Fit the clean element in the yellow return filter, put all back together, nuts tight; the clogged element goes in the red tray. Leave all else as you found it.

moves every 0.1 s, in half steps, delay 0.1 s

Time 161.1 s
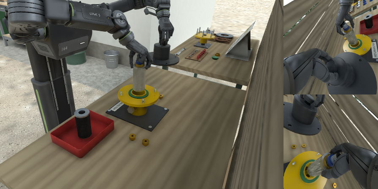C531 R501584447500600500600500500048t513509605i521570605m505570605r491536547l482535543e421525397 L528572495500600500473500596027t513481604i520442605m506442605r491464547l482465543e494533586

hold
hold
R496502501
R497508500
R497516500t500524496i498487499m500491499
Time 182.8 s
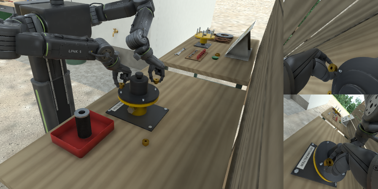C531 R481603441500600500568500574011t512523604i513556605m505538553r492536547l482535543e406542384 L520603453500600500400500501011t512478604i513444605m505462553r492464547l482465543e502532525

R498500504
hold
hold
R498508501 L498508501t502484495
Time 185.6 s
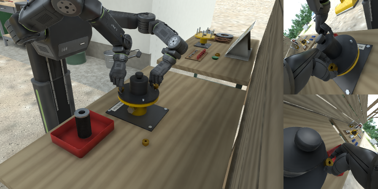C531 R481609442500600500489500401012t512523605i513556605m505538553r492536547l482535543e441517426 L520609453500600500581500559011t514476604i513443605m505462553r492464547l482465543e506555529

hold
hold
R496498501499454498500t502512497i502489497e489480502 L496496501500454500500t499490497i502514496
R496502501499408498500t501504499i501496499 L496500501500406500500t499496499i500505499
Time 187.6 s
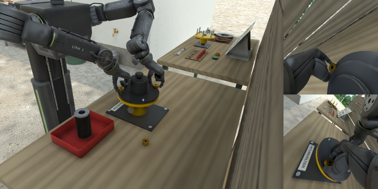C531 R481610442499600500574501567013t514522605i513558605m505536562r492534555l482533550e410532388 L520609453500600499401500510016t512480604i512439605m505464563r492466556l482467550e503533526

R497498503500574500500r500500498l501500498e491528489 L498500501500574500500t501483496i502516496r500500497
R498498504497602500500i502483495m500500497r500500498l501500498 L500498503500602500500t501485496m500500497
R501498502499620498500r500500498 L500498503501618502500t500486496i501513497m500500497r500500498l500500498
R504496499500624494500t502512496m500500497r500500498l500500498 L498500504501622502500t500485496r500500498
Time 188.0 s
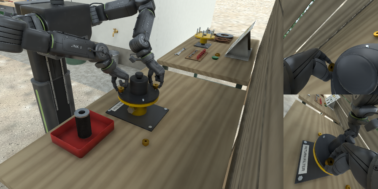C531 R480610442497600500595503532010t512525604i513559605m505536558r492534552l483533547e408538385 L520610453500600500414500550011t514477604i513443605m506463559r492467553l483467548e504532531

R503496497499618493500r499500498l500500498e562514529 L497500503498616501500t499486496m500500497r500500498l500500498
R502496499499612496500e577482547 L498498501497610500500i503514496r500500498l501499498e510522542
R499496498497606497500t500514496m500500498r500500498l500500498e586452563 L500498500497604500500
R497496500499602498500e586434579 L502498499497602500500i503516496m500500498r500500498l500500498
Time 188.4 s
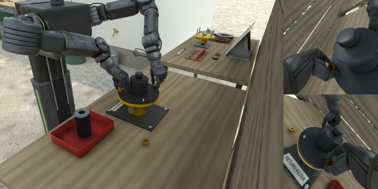C531 R481610442499600501593501463011t514524604i513558605m505536556r491534550l483533545e417541389 L520610453500600502465498594010t513476604i513442605m506463556r492467550l483466545e505533541

R497496500497606500500e587416602 L500498500497608500500
R497496500497620500500t500512497i501487497m500501498r500501498l500501499e587404628 L500498500497620503500
R499496498497632500500t501510497i501489497e580410642 L497498500497632503500i502514496m500499498r500499499l500499499
R499496498497640500500t501509498i501490498e566430641 L497498500497640505500
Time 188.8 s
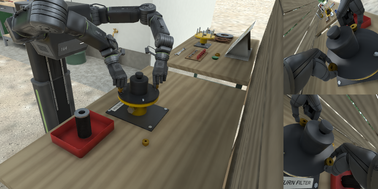C531 R481610442500600501560501420011t513524604i513558605m505537554r492534549l482533544e432528405 L520610453502600503519497598011t514476604i513442605m506463554r492467549l482467544e508547544

R497496500499600498500t501505499i501495499e540440616 L494498500495602504500t499493498i501508498m500500499
R497496500499512498500t500501500i500501500m500499501r500500501l500499500 L494498500497514503500t500499500i500501500m500501501r500501500l500501500
R497496500500430500500t501500500i500502500 L494498500498430501500t500501500i499499500r500501501
R496498501500380500500t501500500i500502500e454496429 L496498501502380499500t500502500i500499500e507450579
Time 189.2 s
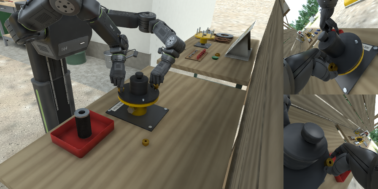C531 R482610442500600500512500401014t512521605i513558605m505537553r492535548l482533543e440517425 L521610453500600500565499576012t514477604i514441605m506463553r492466548l482466543e507555534

R494498502500370500500t500500499i500502500e441522392 L494498500500370500500t501502500i500499500
R494500500500378500500t499499499i500503500 L495498497497380500500
R496500498502390499500i500502500e433538394 L495498497496392501500
R496500501502394499500t500499500i500499500e426556392 L493498501496398501500t500503500m500500502r500500501l500500501e486424483
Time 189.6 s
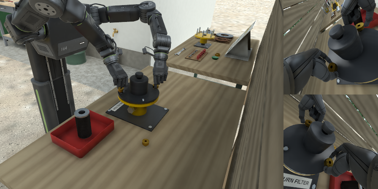C531 R481610442500600500574500433016t513520604i513561605m505536554r492535548l482533544e431517412 L521610453501600502498498600015t514479604i513439605m506464554r492467549l482467544e508544544

R496498501502394499500e416574387 L494496502496398501500t499503500m500500504r500500502l500500502e491472484
R496498501502392499500i500499500e414574403 L497496500497392500500m500500504r500500503l500500503
R496500498502382499500t500498500m500500504r500499502l500500502e417566421 L502496499497380497500r500500502
R497500500502372499500t499501500i500499500m500500509r500499507l500500507e437528454 L502496499497372497500t499498500i499500500m500500505r499499505l501500505
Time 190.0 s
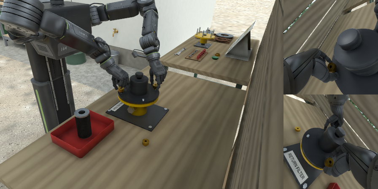C531 R481610442498600500599502490016t513520604i513560605m505536554r492535549l482533544e419526395 L520610453499600502441498581018t514482604i513438605m506464558r492467551l482467546e506535542

R497500500502382496500t499503500e472478495 L502494499497382497500t499496500
R502496499503402495500i501500500e496468511 L499496498497402497500
R506494500502420493500t500503500i500499500e495510494 L498496501500418497500t500496500e484496429
R506494500503434495500i500496500l501500500e485564471 L497498503502432499500t500498500i500504500
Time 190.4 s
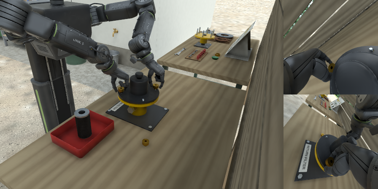C531 R480610442498600499585502553014t512522604i513561605m505536562r492534555l482533550e412527391 L520610453500600500404500528016t512479604i513438605m506464562r491466556l482467550e505536531

R501496502503472497500t501507498i501490498m500500498r500500498l501500498e486554475 L498498501502472499500t501494498i501509498m500500499r500500498l500500498
R497498500502518499500t501513496i502485496m500500497 L497500500500518500500t501488497i502514497m500500497
R497498503500554500500t501514496i502486496r500500497l501500498 L500500503500554500500t502486496i502514496r500500497
R495498507498576501500t500513497i501485496m500500497l500500498 L500498506500578500500t502485496i502514496m500500497l501500498e513498555
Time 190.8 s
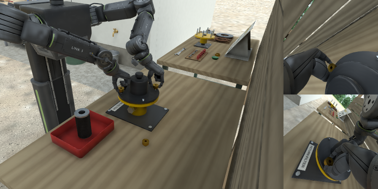C531 R481610441500600500579500562011t513524603i513558605m505536560r492534554l483533549e410532388 L520610453500600500401500517011t512477604i513443605m506464560r491466554l482467549e503535526

R497500505500600500500m500500497r500500498 L498498504500602500500i502514496m500500497r500500498
R498498501500620497500t503513497i502485496r500500498l500500498e524544498 L498498501500618500500t500485496r500500498l501500498e511498575
R502496499500624494500m500500497r500500498 L497500503500622500500m500500497r500500498l500500498
R501496502499620496500e564524529 L497500503498618501500r500500498l500500498
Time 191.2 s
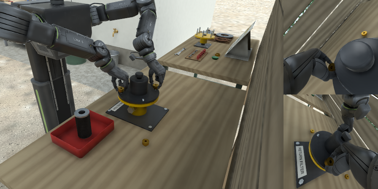C531 R481610442498600500600502508010t512525604i513558605m506536557r492534551l482533546e412532389 L520610453500600501428499569010t513476604i513443605m506464557r492466552l483467547e505535537

R500496503500612497500t503513496m500500497r500500498l500501498e576496548 L498498501498610501500
R498498501499604498500e584464573 L500498500497604500500t501488496i502516496m500500498r500500498l500500498
R498498501497600500500e584442589 L500498500497600500500
R498498501497608500500t503515496i501487496m500501499r499501499l500501499e584426613 L500498500497608500500
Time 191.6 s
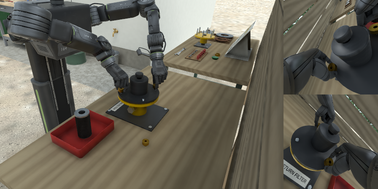C531 R481610442500600501584501446011t512523604i514556605m506536554r492534549l482534544e423533395 L520610453500600502484498599010t513476604i513443605m506464554r492466550l482467544e506536543

R498498501498624501500e582420635 L498498501497622503500t501486496m500499499r500499498l500499499
R497498500497636503500e574424650 L498498501497636503500
R497496500496640501500t504515495r500501499l500501499e561450638 L497498500495640504500
R496496501497610500500 L496498501495610504500
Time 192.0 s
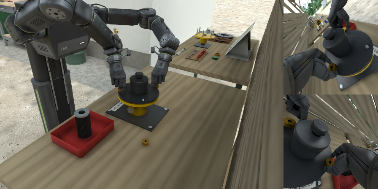C531 R481610442500600501527501404011t512523604i513556605m506537553r491534548l482535544e436520416 L520610453501600502553498585010t514476604i513442605m506463553r492466548l482466543e508552540

R496496501497564500500e522496550 L494498500497566503500
hold
hold
hold
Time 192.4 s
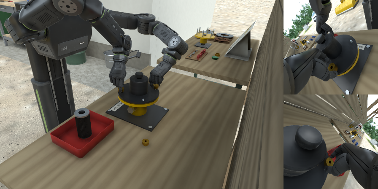C531 R481610442501600499490500400011t513523604i513556605m506537553r492535547l482535543e441517428 L520610453499600500581501559011t513476604i513443605m506463553r492465548l482466543e506557529

hold
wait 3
R496496498
hold
Lt499486495r500499499l500499500
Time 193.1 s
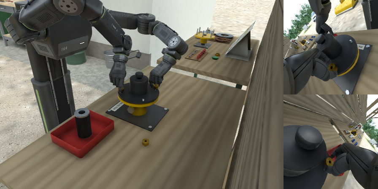C531 R481610442500600499490499401011t513523604i513556605m506537553r492535547l482535543e441517428 L520610453499600500581500558011t513476604i513443605m506463553r492465548l482466543e506556529

hold
hold
R496496498502454499500t501510498i501491498 L497498500502454499500t500490498i501510498
R496496498502408499500t500502500i500498500 L497498500502406499500t500498500i500502500e515474582
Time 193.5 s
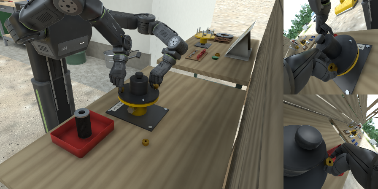C531 R481610442500600499491499400011t514523604i513556605m506537553r492535547l482535543e441517428 L520610453499600500580500559011t512476604i513443605m506463553r492465547l482465543e506556529

R494496500500374500500t500499500i500501500e454486431 L497498503500372497500t501501500i500499500
R496496501500364500500i500502500e444510401 L496500501499364498500t501501500i500499500
R497498500500376500500t499499500i501502500 L496498498496376501500t501502500i500499500e494404539
R497500500500392500500t499498500i501502500e439532399 L496498498496392501500t501503500i500499500
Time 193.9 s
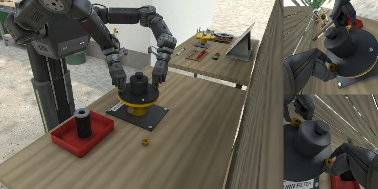C531 R481609442500600500557500418015t515520604i512559605m506537553r492535547l482535543e435515419 L520610453501600502522497597014t512478604i513440606m506463553r492465547l482465543e508549542

R496500501500402500500e437548399 L496498501496406501500t501503500e476390473
R494500502502406499500i499500500e429566393 L494498502498410501500e480426470
R496500501502404499500t499498500i499500500m500499504r500498502l500498502e422570401 L494498502498408501500t500502500m500501503r500500501l500500501e493480482
R497498500502402499500i500501500m500500505r500499505l500499502e423564416 L497496500497402500500m500500505r500501505l501502504
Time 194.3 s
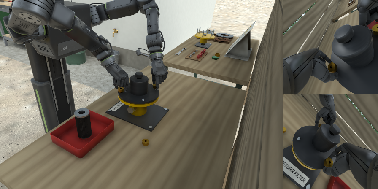C531 R481610442499600500593501463017t514519605i513560605m506537553r492535548l482535543e425521402 L520610453500600502466498594017t513481604i513439606m506463553r492465547l482465543e505531541

R497500500502392499500m500500505e424558431 L502496499497390497500m500500505r500501504l500501503
R496500501502382499500t499502500i500499500m500500506r500500506l501499505e437540451 L502494499497382497500t500499500i500502499m499500507r500501507l501502506
R496500501502386499500t500505500i500496500l501499505 L499496498497386497500t500496500
R500496500502402496500t500505500i499500500e489478502 L499496498499400498500i500501500
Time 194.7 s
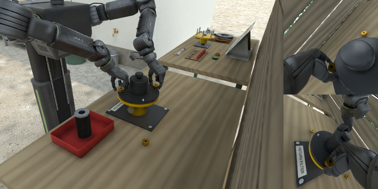C531 R480610442498600500599502517019t513518605i513561605m506537559r492534553l482534546e412530389 L520610453499600501422499562018t513482604i513439605m505463559r492466552l482467547e504532536

R506494500503416495500t500501500i501498500e493512492 L498498501500414497500t500496500i500499500m500500501l500500501
R504496502502432496500t500504499i501492499r500500499e490560477 L497498503502430499500t500501500i500501500
R500498503503478497500t500511497i502486497m500500497r500500498l500500498e489548481 L497498503502478499500t501495499i501505499m500500499r500500499l500500499e493500474
R496500501502532499500t501516495i502483495r500500497e490526488 L497500500500532500500t501490498i501511498m500500497r500500497l500500498
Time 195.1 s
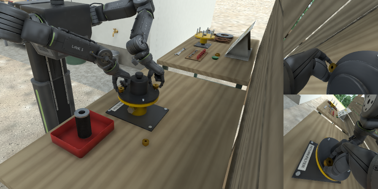C531 R481610442500600500574501567014t513522604i513559605m506537562r492534555l482533550e410532388 L520610453500600500401500510015t512480604i513440605m505464562r492466555l482467550e502533525

R495500504500572500500e491528489 L498500501500574500500t502484496i502515496l501500498
R497500505498602501500i502483495m500500497r500500498l501500498 L498498504500602500500t501485496m500500497l501500498
R500498503500620497500r500500498 L498498504500618500500t500485496i501514496m500500497r500500498l501499498
R503496500500624494500m500500497r500500498l501500498 L498500504500622500500i501514496r500500498
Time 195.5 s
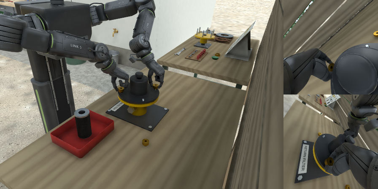C531 R480610442497600500595503532011t512525603i513560605m506537558r492534552l483533547e408538386 L520610453500600501414500550011t514477604i513442605m505464559r492466552l483467548e504532531

R503496500499618493500t502512497m500500497r500500498l500500498e562516529 L498500504498616501500m500500497r500500498l500500498
R500496500499610496500e577482547 L498498501498610501500i503515496r500500498l500500498
R498496501499604498500m500500498r500500498l500500498e587450565 L500498500497604500500e513548534
R498498501499600498500e588434580 L502498499497600500500t499488496m500500498r500500498l500500498
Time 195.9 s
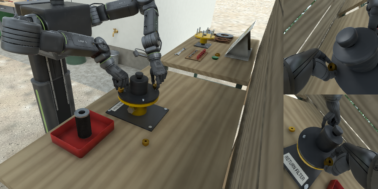C531 R481610442499600501593501464011t514524604i513558605m506537555r492533550l482533545e417541389 L520610453500600502465498594010t514475604i513441605m505464555r492466550l482467545e505533541

R498498501497604500500e588420599 L503498500497602500500
R497498500497616500500t501515496m500501499r500501499l500501499e586412621 L500498500497616503500
R499496498497630500500e579414638 L498498501497630503500t499486496m500499499r499499499l500499499
R499496498497638500500e568430640 L497498500495640504500
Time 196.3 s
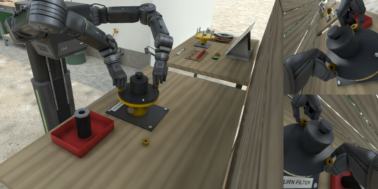C531 R481610442500600501553501415012t514524604i513558605m506537553r492534548l482534544e432528405 L520610453501600502527497596011t514476604i514442605m505464554r492466548l482467544e508547544

R497496500497606500500t500509498i501491498e545442620 L496498501495608504500t499492498i500509498
R497496500499522498500t500502499i500499500e510448570 L496498498497522503500t500499500i500502500m500501500r501501500l500501500
R496498498499438498500t500500499i500502500 L496498498500438500500t500501500i501500500m500501501
R494498500500384500500t501500500i500503500e457492434 L494498500502384499500t500502500i501499500e507452576
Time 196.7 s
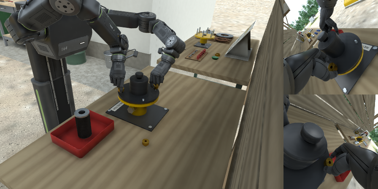C531 R481610442500600500511500401014t513521604i513557605m506538553r492534548l482534543e440517425 L521610453500600500566500575012t514477604i513441605m505463553r492466548l482467543e507555534

R494498500501370502500t500499500i500503500e442524389 L494498500500370500500t500502500i500499500
R496500501500376500500 L496498498496378501500
R497500500502388499500e433540394 L496498498496390501500
R496500501502394499500i500499500e424556391 L494498502496398501500t500503500m500500502r500500501l501500501e488432489
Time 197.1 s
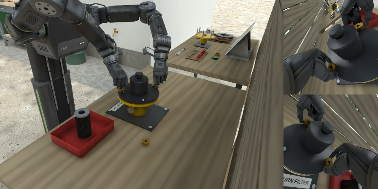C531 R481610442499600500573500432017t514520604i513560605m506538553r492534548l482534543e432517412 L521610453501600502500498600015t513479604i514439605m505464554r492466548l482467543e508545544

R497498503502392499500t500499500m500499501r500499501l500499501e415576386 L494496502498396501500m500500503r499500503l500500502e493472485
R496498501500388497500t499498500i500500501m500499504r500498502l500499503e411576400 L497496500497390500500m500500504l500500503
R496500498502378499500i500501500m500499506r500500505e414568418 L500496497497378497500r500500503
R496500498502370499500t499502500m500500508r499501506l500499506e434530451 L500496497497370497500t499498501i499500500m500500506r500500505l500500505
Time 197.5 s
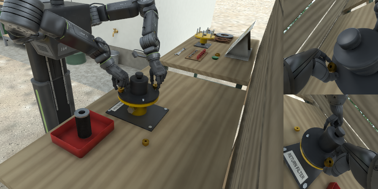C531 R481610442498600500599502489018t513519604i513561606m506537555r492533550l482533545e419526395 L520610453499600502442498581017t513481604i514438605m505464557r492466551l482467546e506536542

R497498500503382497500t500505500e471478494 L500494497497382497500t499496500
R502494499503404495500t500505500i500499500l500500503e495464512 L500496500497402497500t499495500
R506492500502422493500t500501500i500497500r500500501e496506495 L498498501500420497500t500497499i500504499m500499501e482496433
R507494502503432495500t500505499i501491499m500500499r500500499l501501499e485564471 L498498504502430499500t501492498i501510498m500500498r500500499l501500499
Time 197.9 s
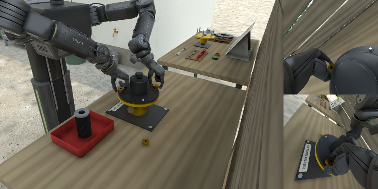C531 R480610442498600499585502553015t513523604i512563605m506537562r491534555l482533550e412526391 L520610453500600500404500528015t512479605i513438605m505464562r492466555l482467550e505537532

R501496502503468497500t501512497i502485497m500500497r500500497l501500498e488560474 L498498501502468499500t502487496i502515496m500500497r500500497l501500498
R497500500502516499500t501516495i502484496l501500498 L499500498500516500500t502485495i502515496
R496500501500552500500t500515495m500500497l500500498 L498498501500554500500t502485496m500500497l501500498
R495500504500574500500t499515495i502484495m500500497r500500498l501500498 L500498503500576500500r500500498l501500498e512496553
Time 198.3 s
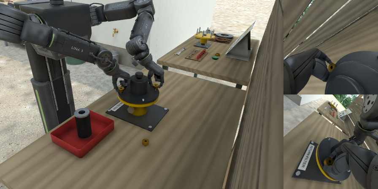C531 R481610442500600500578500562011t515524604i513559605m506537559r491534553l482533548e410532388 L520610453500600500401500516010t511477604i513443604m505464560r492467553l482467548e503536526

R495500504500598500500r500500498e509522498 L498498501501598502500t503486496m500500497r500500498
R498498501500618497500t502514496m500500497r500500498l500500498 L497500500501616502500m500500497r500500498l500500498
R502496499499624496500e543540510 L496500501500622500500e509500566
R502496499499620496500m500500498r500500498l500500498 L496500501498618501500m500500498r500500498l500500498
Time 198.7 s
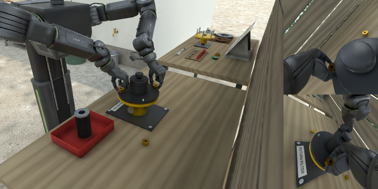C531 R480610442498600500598502519011t512525604i514559605m506537557r492534551l483533546e412532388 L520610453499600501421499561010t513477604i513443605m505464557r492467551l483467546e505535536

R499496498499612496500m500500498r500501498l500501498e575498547 L497498503497610500500
R497498500500604497500e580468566 L499498498497604500500m500499498r500499498l500499498
R498498501499600498500e583442587 L499498498497600500500
R498498501497608500500t503516495i500486496m500501499r500501499l500501499e584426610 L499498498498606501500
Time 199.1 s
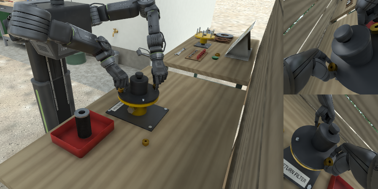C531 R481610442500600501585501447011t513523604i514557605m506537554r492535549l482534544e423533395 L520610453500600502483498598010t512476604i513443605m505463554r492466548l482467544e506537544

R497498500498622501500t503514496i500488497e582420632 L496498501498622501500
R496498498498634501500t504516495i501486496r500501499e573420649 L496498501497636503500t501486496m500499499r499499499l500499499
R496496498497638500500r500501499e562446639 L494498500497642503500
R497496500497612500500e541476597 L493498501495614504500
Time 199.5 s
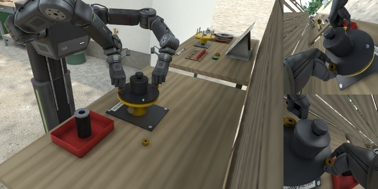C531 R481610442500600501529501404012t514523604i513557605m506538553r492536548l482535543e436520415 L521610453501600502551498586011t513475604i513442605m505462553r492465547l482466543e508552541

R497496500499568498500 L492498499497570503500
hold
hold
hold
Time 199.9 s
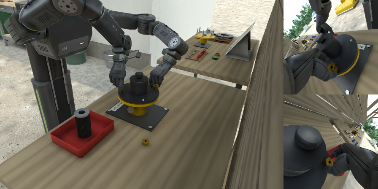C531 R481610442500600500490500401012t513523604i513556605m506538553r492536547l482535543e441517427 L521610453499600499581501559011t512476604i513443605m505462553r491465547l482465543e506557529

hold
Rt503514496i501490498 L496498501500500500500
hold
hold
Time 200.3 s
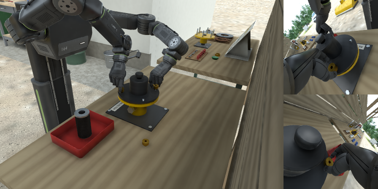C531 R481610442500600500489500401012t513523604i513557605m506538553r492536547l482535543e441517428 L521610453499600499581501558011t512476604i513443605m505462553r491465547l482465543e506557528

Ri501489497
R497498500500496500500t503512497i501491498 L496498501500494497500t502489497i501511497r500499500
R497498500500458500500t501504499i500497499 L496498501502456496500t501496499i500504499
R497496497500414500500t500499500i500501500 L496498501503412495500t500501500i500499500r500501500e515474579
R496498498500380500500i500501500e458486439 L496498501503378497500r500501500
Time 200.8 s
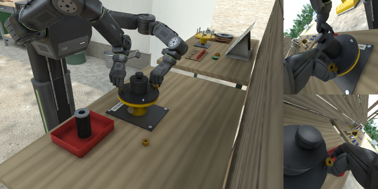C531 R481610442500600500496500400013t514522604i513557605m506538553r492536547l482535543e441516427 L520610453499600499577501563012t511477604i513443605m505462553r491464547l482465543e506557530

R496498501500366500500t499499500i500502500e445510402 L496498501500364500500t500502500i500498500
R496498501500372500500t499499500i501502500 L496498501497372500500
R497500500502384499500i500502500e436532395 L494496500494386500500
R496500501502394499500t499497500m500499503r500500501l500500501e430552391 L493496501494396500500e484408487
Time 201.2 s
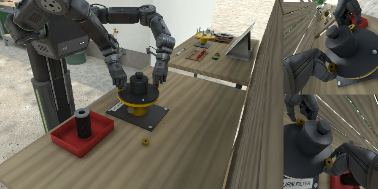C531 R481610442500600500563500422016t514520605i513559605m506538553r492536547l482535543e432516414 L521610453501600502515497599015t511479604i513440605m505462552r491465547l482465543e508546544

R496500501502396499500m500499505l500499503e421574384 L491496502497400500500t501503500m500501501r500500501l500500501e488450486
R497500500502396499500m500500505r500498505e416574396 L494498500498396501500m500501505r500500503l500501503e497492481
R499500498502390499500m500500505r500499503l501498503e416566414 L499496498497388500500m500501506l500501502
R497500500500382500500m500500504r500500503l501498503e424558433 L502496499496380498500
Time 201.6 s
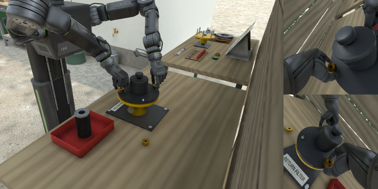C531 R481610442499600500597501474019t513517605i513561605m506537557r492535549l481534545e420525396 L520610453499600502456498590017t512481604i513439605m505463554r492466548l482466544e506535542

R496500501502380499500t500505500i500497500m499499504r500499505l501499504 L502496499497380497500t501497501i500499501m500500506r500501506l501501505
R497498500503392497500i500501500e482484497 L500496500497392497500t501496501
R503496500503410495500t500505500m500500501e494492500 L498498501500408497500t501496500i500498500m500500503e484498426
R506494500503422495500t500502499i500496499e493544482 L497498503500418497500i500504499
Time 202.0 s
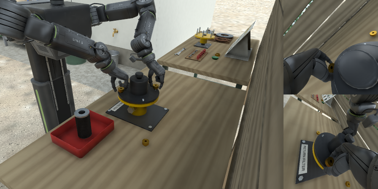C531 R480610442497600499591503541016t513520605i513562605m505536562r492534555l482532549e411529389 L520610453499600500409499541017t512480605i513438606m505463562r492467554l482467548e505536533

R503496500502454496500t500507498i501490498m500500499r500500499l500501499e486560475 L497498503502452499500t501493498i500509498m500500499r500500499
R499498498502506499500t501512497i502485497m500500497r500500497l500500498e490534485 L497498500500506500500t501487497i501514497m500500497r500500497l500500498e497494497
R496500501500554500500t501514496i502485496e488522489 L498498501500554500500t502484495i502515496
R497500505498588501500i502484496m500500497r500500497l501500498e492532488 L498498504500590500500t502485496m500500497
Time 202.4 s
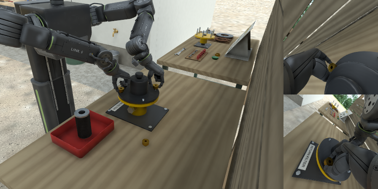C531 R481610441500600500576500565011t513525604i513559605m505536561r492534554l482533549e409535387 L520610453500600500401500512012t512477604i513442605m505463561r492467554l482467549e503535526

R498500504499612498500m500500497l501501498 L498498504500612500500t502484495i502514496m500500497r500500498l501500498
R501498502499624496500t503511497r500500498 L498498501500622500500r500500498e513502576
R503496500500624494500m500500497r500500498l500500498e555526521 L497498500500620500500t501485496m500500497r500500498l501499498
R501496502500618494500i501484496r500500498l500500498e574498540 L497498503498616501500r500500498l500500498
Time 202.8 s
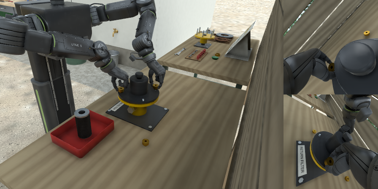C531 R480610442497600500597503523009t511526603i514559605m505536558r492534552l483533547e410540386 L520610453500600501419499558011t513477604i513443605m505463558r492467552l482467547e505535537

R500498500499610496500e585466559 L498498501498608501500
R498498501497604497500t503513496m500500498r500500498l500501498e590442573 L500498500497602500500t501487496m500500498r500499498l500500498
R497498500496602498500e586430584 L499498498497600500500
R497498500497610500500e587414613 L499498498497610500500
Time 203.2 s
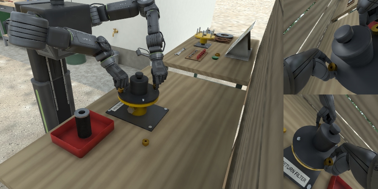C531 R481610442500600501586501449010t513524604i513557605m505536555r492533549l482534544e423537394 L520610453500600502480498598010t512476604i512442605m505463555r492467549l482467545e506537544

R499498498497624500500m500501499r500501499l500501499e582410632 L497498500497626503500i502516496m500499499r500499499l500499499
R499498498497636500500e572422639 L497498500497638503500
R499496498497630500500t500511497i501489497e557440633 L494498500495632504500t500489497i502513497
R497496500499558498500t500505499i500497499e523446591 L494498500496560501500t500496499i501505499
